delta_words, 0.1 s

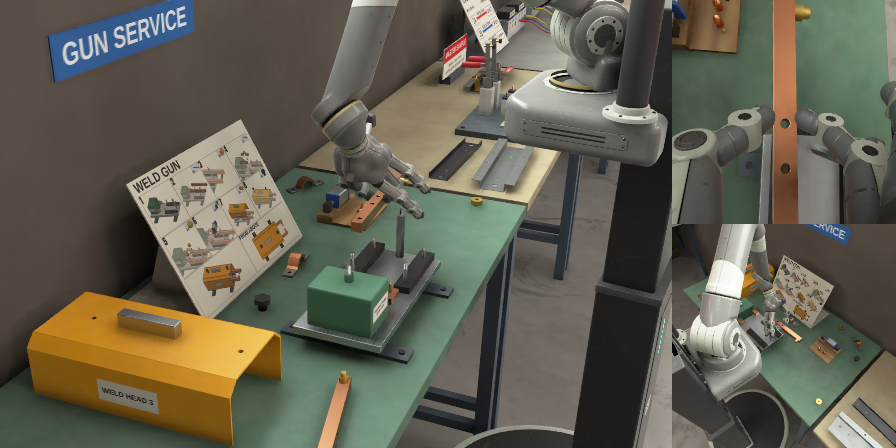R 89 688 1616, 29 80 53, 91 -7 -40, 16, tips 0 -20 175, 30 94 177, 0 19 178, -30 95 176. Base. Camera 851, 0 42 91, 100 0 0

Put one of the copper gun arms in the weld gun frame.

R left 7 down 1 near 25 cw 1 close 15t500519492i500500500m500470486r500500499 B500500500
